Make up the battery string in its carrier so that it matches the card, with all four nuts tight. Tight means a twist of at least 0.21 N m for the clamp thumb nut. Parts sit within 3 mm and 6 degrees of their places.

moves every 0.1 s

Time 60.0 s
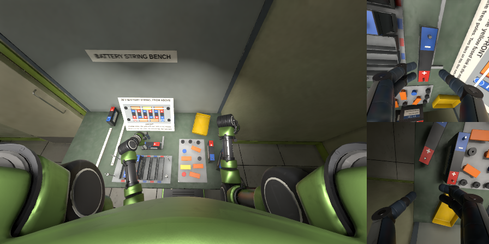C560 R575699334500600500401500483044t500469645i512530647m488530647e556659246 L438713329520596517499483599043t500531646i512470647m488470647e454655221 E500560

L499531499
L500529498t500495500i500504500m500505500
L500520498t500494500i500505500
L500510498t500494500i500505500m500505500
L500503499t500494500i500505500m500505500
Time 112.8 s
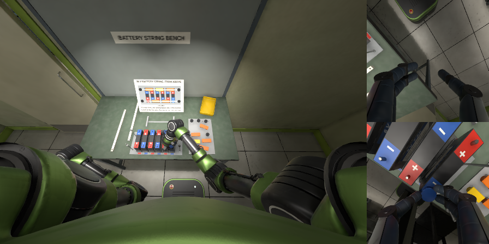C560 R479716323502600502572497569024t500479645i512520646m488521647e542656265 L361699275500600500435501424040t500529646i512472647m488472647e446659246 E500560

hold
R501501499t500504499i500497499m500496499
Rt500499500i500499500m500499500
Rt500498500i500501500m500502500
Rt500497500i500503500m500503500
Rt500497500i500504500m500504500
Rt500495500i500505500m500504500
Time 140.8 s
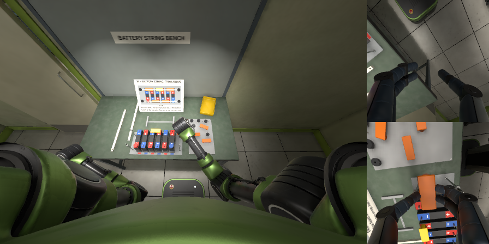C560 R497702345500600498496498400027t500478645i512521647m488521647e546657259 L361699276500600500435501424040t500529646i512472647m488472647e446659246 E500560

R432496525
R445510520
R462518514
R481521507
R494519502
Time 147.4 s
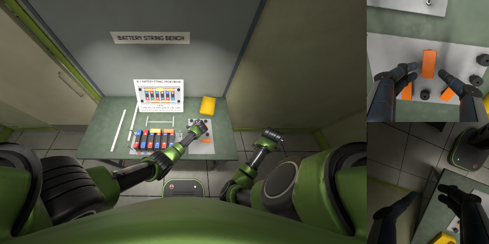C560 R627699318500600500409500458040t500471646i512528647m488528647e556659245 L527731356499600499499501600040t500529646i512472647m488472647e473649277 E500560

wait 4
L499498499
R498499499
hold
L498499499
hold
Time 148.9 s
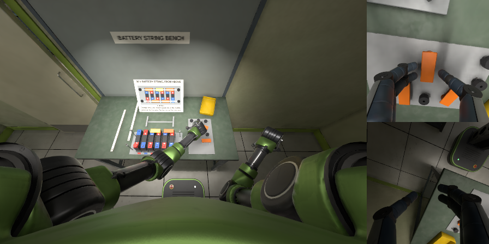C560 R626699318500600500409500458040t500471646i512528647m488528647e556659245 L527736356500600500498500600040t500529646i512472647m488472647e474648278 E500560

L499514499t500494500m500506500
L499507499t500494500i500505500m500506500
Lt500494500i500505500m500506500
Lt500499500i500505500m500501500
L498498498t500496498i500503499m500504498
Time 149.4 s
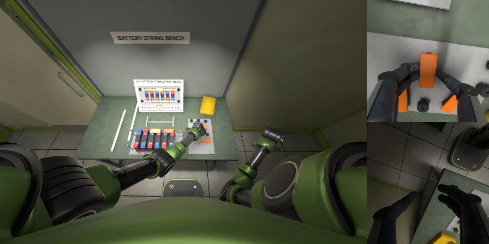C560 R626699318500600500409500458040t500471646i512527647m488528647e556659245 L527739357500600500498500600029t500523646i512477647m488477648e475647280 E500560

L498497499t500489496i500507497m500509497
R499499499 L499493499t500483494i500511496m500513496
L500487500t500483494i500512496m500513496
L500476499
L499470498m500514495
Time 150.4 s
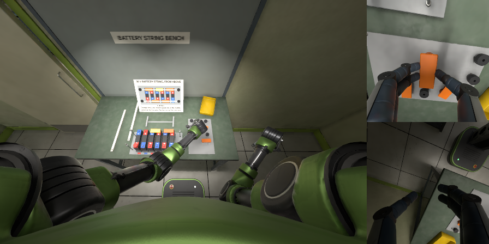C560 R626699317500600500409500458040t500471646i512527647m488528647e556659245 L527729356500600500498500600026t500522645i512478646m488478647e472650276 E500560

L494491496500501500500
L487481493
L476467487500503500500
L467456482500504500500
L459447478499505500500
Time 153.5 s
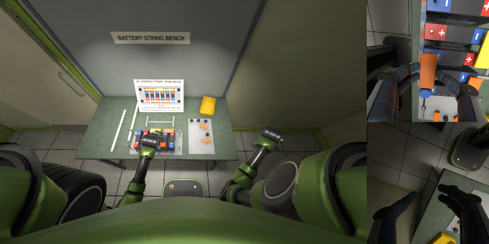C560 R627699318500600500409500458040t500471646i512528647m488528647e556659246 L459711324500600498502502600026t500522645i512478646m488478647e441656223 E500560

L500510499
L500514499
L500514499
L500509499
hold
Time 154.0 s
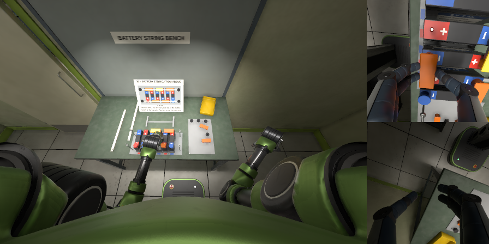C560 R627699318500600500409500458040t500471646i512527647m488528647e556659246 L459716324500600498502502600026t500522645i512478646m488478647e441656223 E500560

hold
Lt500485495i500513496
hold
L499500499t500489496i500510497m500510497
Lt500496499i500503499m500503499
Lt500501500i500499500m500499500
Lt500502500i500498500m500498500
Lt500503500i500497500m500497500
Lt500503500i500496500m500496500
Lt500503500i500497500m500497500
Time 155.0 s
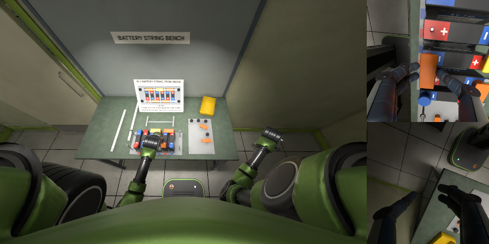C560 R627699318500600500409500458040t500471646i512527647m488528647e556659246 L459716324500600498502502600034t500526645i512474647m488475647e441656223 E500560

Lm500498500
L500498499t500502500
L500490499
L502480500500501500500i500499500m500499500
L509473503500502500500t500501500
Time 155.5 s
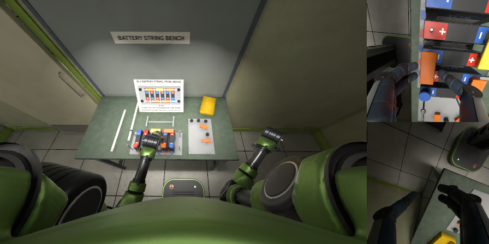C560 R627699318500600500409500458040t500471646i512527647m488528647e556659246 L460712325500600498503502600039t500528645i512472647m488472647e440656223 E500560

L520472507500503500500
L538476513500505500500
L555481519500506500500
L568485520500506500500
L574488519500506500500
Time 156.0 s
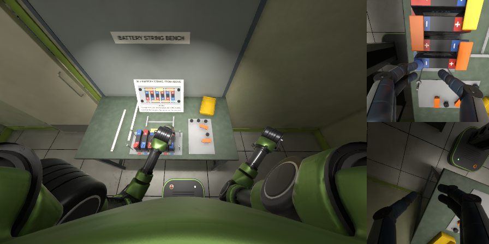C560 R627699318500600500409500458040t500471646i512528647m488528647e556659246 L481703332499600499511501599040t500529645i512472647m488472647e441658236 E500560

L577495513
L577504508
L575515505501499499500
L573524507501497499500
L571529510501495499500
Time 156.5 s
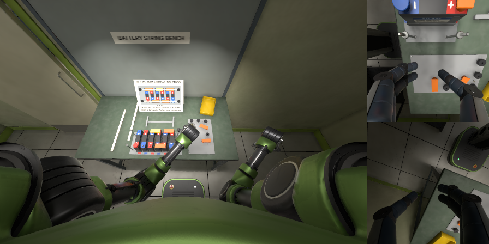C560 R626699318500600500409500458040t500471646i512527647m488528647e556659245 L515708336499600499511501599040t500529645i512472647m488472647e453658254 E500560

R499499499 L570531513500494499500
L568531515501493498500
L565530515501492498500
L551531511501493499500
L535532507
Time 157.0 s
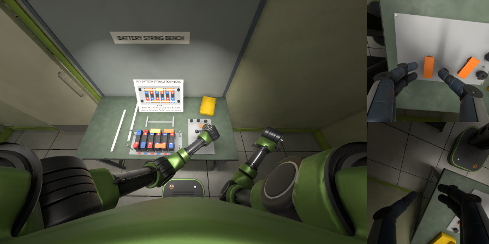C560 R626699317500600500409500458040t500471646i512527647m488528647e555659245 L542721341499600499501501600040t500529645i512472647m488472647e475650270 E500560

L516529503501498499500
L505522501
L499514500500499499500
L498508500
hold
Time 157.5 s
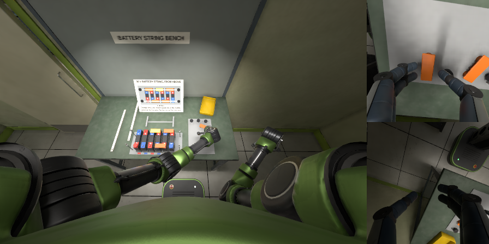C560 R626699317500600500409500458040t500471646i512527647m488528647e556659245 L547731343500600499499501600040t500529645i512472647m488472647e482646275 E500560

L499501499
hold
hold
hold
hold
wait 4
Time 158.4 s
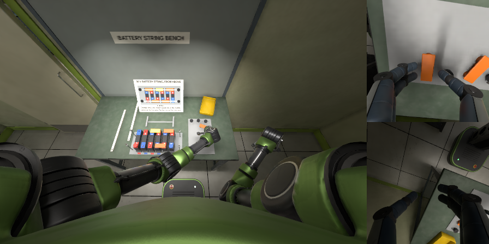C560 R626699317500600500409500458040t500471646i512527647m488528647e555659245 L546731343500600499499501600040t500529645i512472647m488472647e482646275 E500560

L498508499501500500500
L498516498
L498522498
L499520499t500496500i500504500m500505500
L499514499i500505500
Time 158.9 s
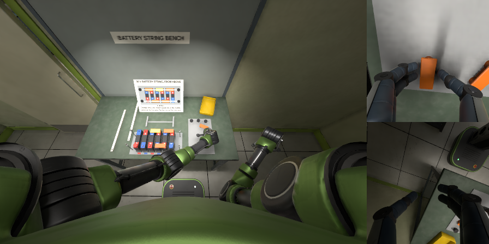C560 R626699317500600500409500458040t500471646i512527647m488528647e555659245 L546738342500600500499500600036t500527645i512474647m488474647e485644277 E500560

L499507499t500496500i500505500m500505500
L498502499t500496500i500505500m500505500
L499499499t500496500i500505500m500505500
L499498499t500501500i500502500m500501500
L499497499t500495498i500504498m500505498
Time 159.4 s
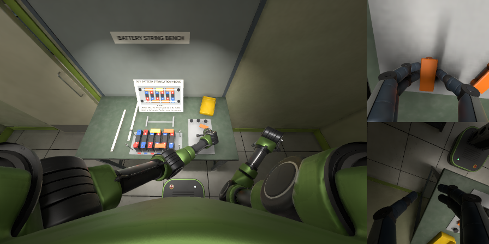C560 R626699317500600500409500458040t500471646i512527647m488528647e555659245 L546739342500600500499500600030t500525646i512478647m488478647e486644277 E500560

L499492499t500488496i500508497m500509497
L499486499t500483494i500511496m500512496
L499477499
L499470499i500512497m500512496
L498476498
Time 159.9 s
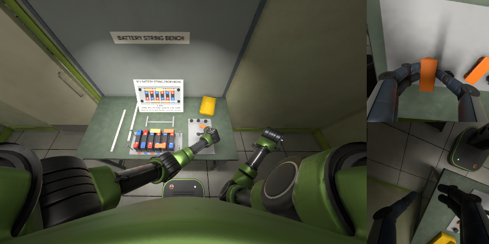C560 R626699317500600500409500458040t500471646i512527647m488528647e555659245 L546731342500600500499500600027t500523644i512479646m488479647e482646274 E500560

hold
L499497499
hold
hold
L499499499
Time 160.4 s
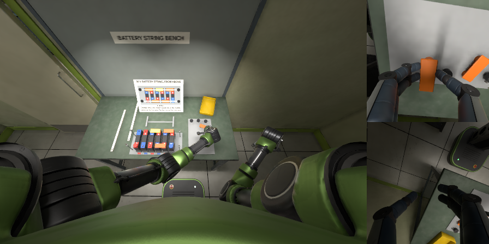C560 R626699317500600500409499458040t500471646i512527647m488528647e555659245 L546729342500600500499500600027t500523644i512479647m488479647e481647274 E500560

hold
L498494498
L499485498
L499482499
L499487499
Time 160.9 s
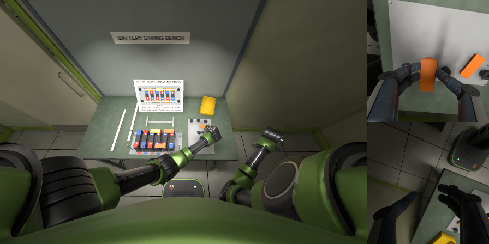C560 R626699317500600500409500458040t500471646i512528647m488528647e556659245 L546725342500600500499500600027t500523644i512479647m488479647e480648273 E500560

hold
L499498499
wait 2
B502504500
B507514500
B514527500
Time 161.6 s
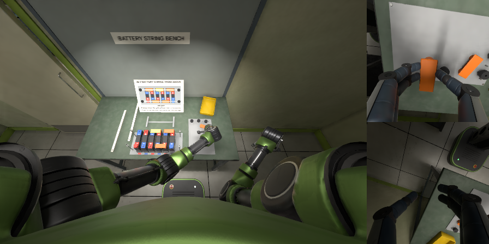C560 R625699318499600500409499458040t500471646i512527647m488528647e553659246 L545724343499600500499500600027t500523644i512479647m488479647e478648274 E500560

B520539500
L493500502 B523548500
B525551500
B524549499
B521541499
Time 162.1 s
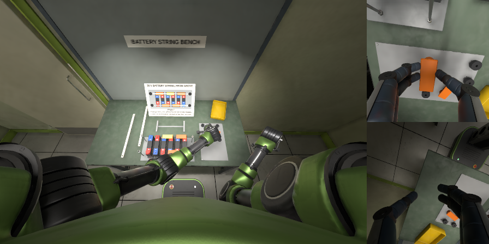C560 R627698317500600500409500458040t500471646i512528647m488528647e557659244 L547724342500600500499500600027t500523644i512479647m488479647e482648272 E500560

B515530500
B508515500
hold
hold
hold
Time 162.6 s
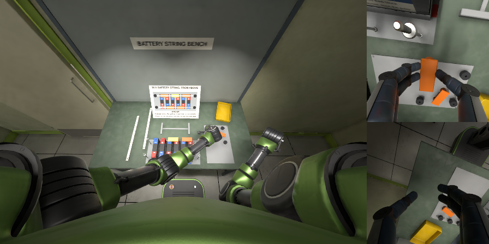C560 R627699317500600500409500458040t500471646i512527647m488528647e556659245 L547724342500600500499500600027t500523644i512479647m488479647e480648272 E500560

hold
hold
hold
hold
hold
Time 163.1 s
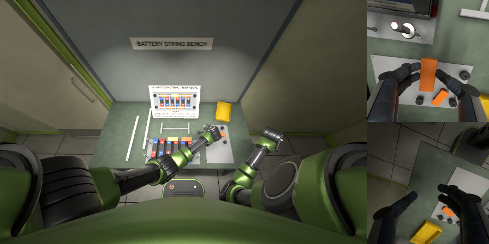C560 R626699317500600500409500458040t500471646i512528647m488528647e556659245 L546725342500600500499500600027t500523644i512479647m488479647e481648272 E500560

hold
hold
hold
R497499501 L498497499t500486496i500513496m500513496
R492498508500496500500 L495489498
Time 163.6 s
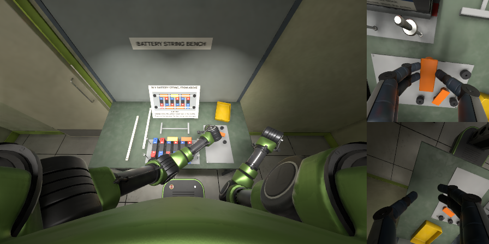C560 R626699318500600500409499458040t500471646i512527647m488528647e555659245 L546724342500600500499500600027t500523644i512479647m488479647e479648273 E500560

R486498516500492500500 L493477497500501500500
R475505530500486500500 L488459494
R465513541500481500500 L483444491500502500500
R455521546501477500500 L475444487500503500500
R448525546501475500500 L467453484499505500500
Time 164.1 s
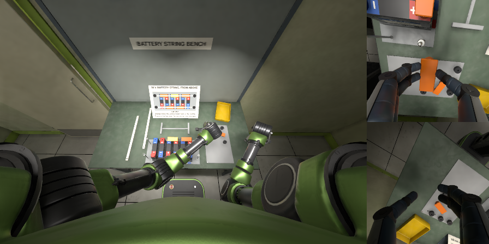C560 R615703332500600499421499439040t500471646i512527647m488528647e557659248 L540707340500600501501499600027t500523645i512479647m488479647e472652267 E500560

R442528543501474500500 L452471477499506500500
R440530541501474500500 L438486472499507500500
R442531539501475500500 L428497468499507501500
R446532538501477500500 L424501467499507501500
R458535530501483500500 L424502467499505500500
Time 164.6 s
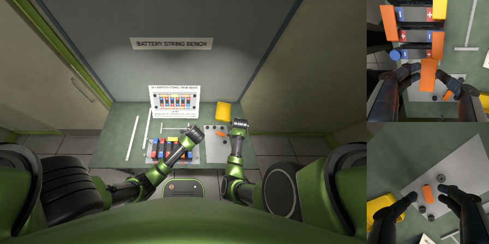C560 R590717351501600499450500413040t500471646i512527647m488528647e558659253 L514699328500600500511500599027t500523645i512479647m488479647e451659251 E500560

R472536521501489501500 L424503468499503500500
R485531510501494501500 L424503468499500500500
R494522504 L425503467499498501500
R499514499 L428503467499495501500
R500508498 L433504469499493501500
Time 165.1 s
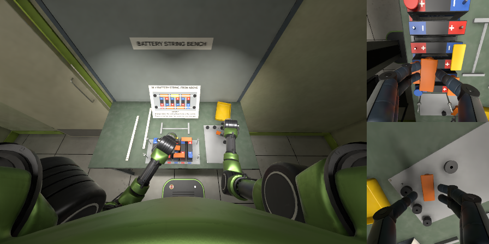C560 R583730357500600499460500408040t500471646i512528647m488528647e559658257 L480701314501600498511502599027t500523645i512479647m488479647e433656225 E500560

L447511475499492501500
L463518482500494500500
L481521490
L492519496500498501500
L498514499500499501500
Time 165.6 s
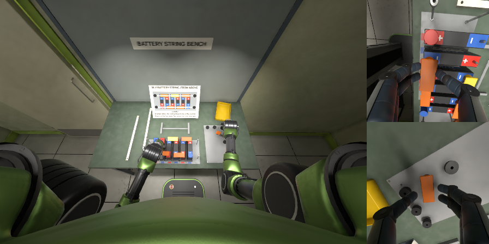C560 R583731357500600500460500408040t500471646i512527647m488528647e559658258 L465708307501600497503502600027t500523645i512479647m488479647e432651211 E500560

L500509500
L500504499
R500499499
hold
hold
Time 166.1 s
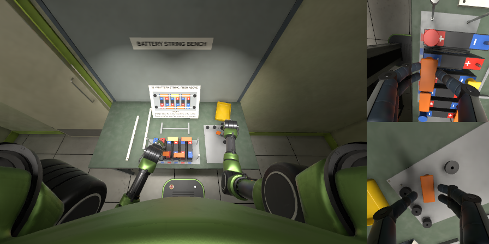C560 R583731357500600500460500408040t500471646i512527647m488528647e559658258 L465710307500600497503503600027t500523645i512479647m488479647e431651211 E500560

hold
hold
hold
L501500499
R501500499
hold
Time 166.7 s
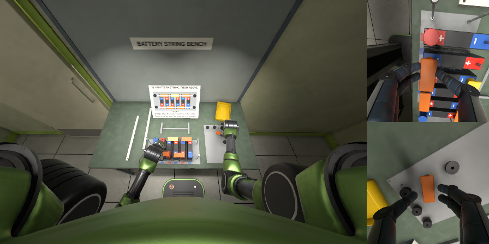C560 R583731357500600500460500408040t500471646i512527647m488528647e559658258 L465711307500600497503503600027t500523645i512479647m488479647e431651211 E500560

hold
hold
L500501498
L501504498
L501507498
L500509498
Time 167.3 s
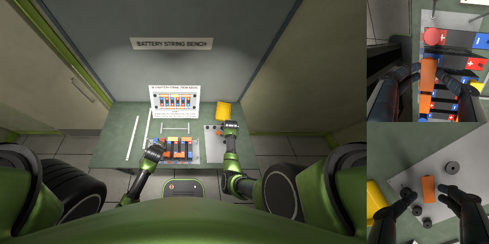C560 R583731357500600500460500408040t500471646i512527647m488528647e559658258 L465712307500600497503503600027t500523645i512479647m488479647e431651211 E500560

L500511499
R500499499 L500511499
L500507499
hold
hold
hold
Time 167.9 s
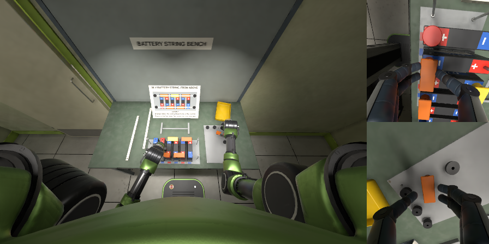C560 R584731357500600500460500408040t500471646i512527647m488528647e559658258 L465716307500600497503503600027t500523645i512479647m488479647e431651212 E500560

Lt500493498i500507498m500506498
L500500499t500501500i500501500m500501500
Lt500501500i500498500m500498500
Lt500502500i500497500m500497500
Lt500503500i500496500m500496500
hold
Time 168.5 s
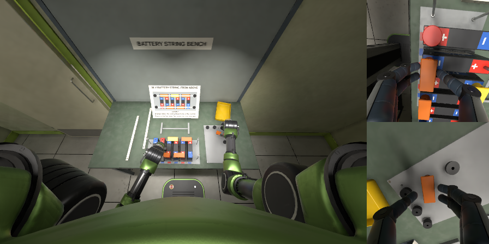C560 R584731357500600500460500408040t500471646i512528647m488528647e559658258 L465716307500600497503503600032t500526645i512477647m488477647e431651212 E500560

Li500496500m500496500
hold
R500504498 L500494499
R500513498 L500485499
R500520498 L495475502500498500500t500496501i500505500m500505500
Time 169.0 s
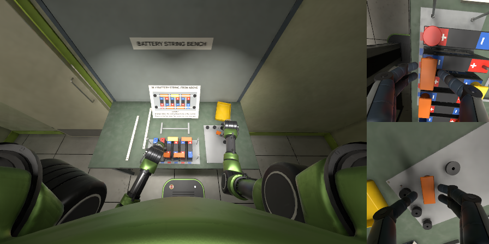C560 R584732357500600500460500408040t500471646i512527647m488528647e559658258 L465714307500600497503503600038t500528645i512472647m488472647e431651212 E500560

R500522499 L487469507500494500500
R500518499t500505500i500495500m500494500 L472470515500487500500t500499500i500502500m500502500
R500511499 L455476523500478500500t500493498i500506499m500506499
Rt500505500i500495500m500494500 L440482527501472500500t500499500i500501500m500501500
R500499499t500505500i500495500m500494500 L430486526501469501500
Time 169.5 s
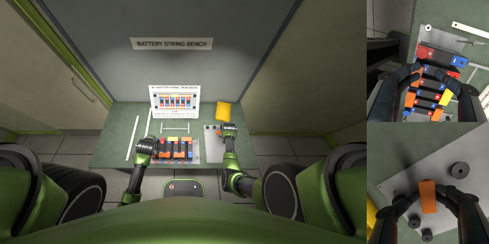C560 R584740357500600500460500408032t500475646i512524647m488523647e559658260 L454703314502600498484503599027t500522645i512478646m488478646e441653214 E500560

Rt500501500i500495500m500499500 L425488521500469501500
Rt500503499i500498499m500497499 L422490515500469502500
R500495499t500510496i500494497m500492497 L421491509500470502500
R500490499t500516494i500490496m500488496 L420493504500471502500
R500481499t500517494i500488496m500487496 L420494499500473502500
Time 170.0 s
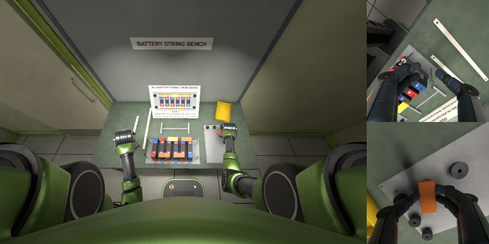C560 R584738357500600500460500408027t500477645i512522646m488521647e559658259 L417698322502600499437502578029t500524646i512478647m488478647e451657227 E500560

R500472498 L420495496501474502500
R500472499t500515495 L422497493500475502500
R499481499m500486495 L425500491500477502500
L436502491500481502500
L451505493500486502500
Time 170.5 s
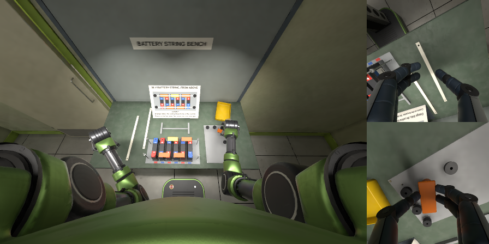C560 R584729356500600500460500408027t500478645i512522646m488521647e559658257 L383697320502600500413501550029t500524646i512478647m488478647e448659243 E500560

L470505495500491502500
R501500499 L486503497
hold
L500500499
hold
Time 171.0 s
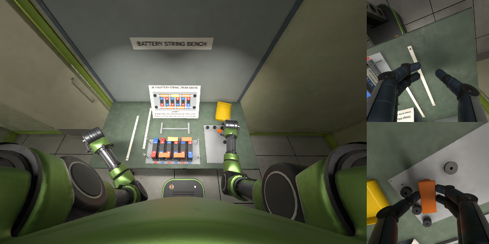C560 R584729356500600500460500408027t500478645i512522646m488521647e559658257 L375699319500600500410500543029t500524646i512478647m488478647e446659246 E500560

hold
hold
R493493498500499500500
R483486496500498500500
R465478494500496500500
R450473492500494501500
